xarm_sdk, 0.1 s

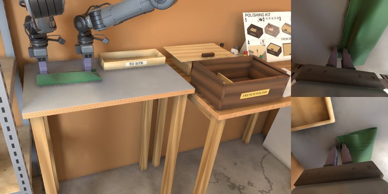R 362 -34 877, 0 0 -100, -97 26 0, 18. L 411 145 877, 0 0 -100, -97 26 0, 18. Base. Camera -614 392 1354, 67 -54 -51, -59 -80 6
right.set_servo_cartesian([361.7, -34.1, 877.0, -180.0, -0.2, -105.2])
right.set_gripper_position(162)
left.set_servo_cartesian([410.9, 144.8, 876.9, -180.0, 0.1, -105.1])
left.set_gripper_position(162)
base.move(0.0, 0.0, 0.0)

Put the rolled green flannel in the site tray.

left.set_servo_cartesian([410.7, 145.1, 877.1, -180.0, 0.1, -105.1])
base.move(-0.1, 0.2, 0.0)
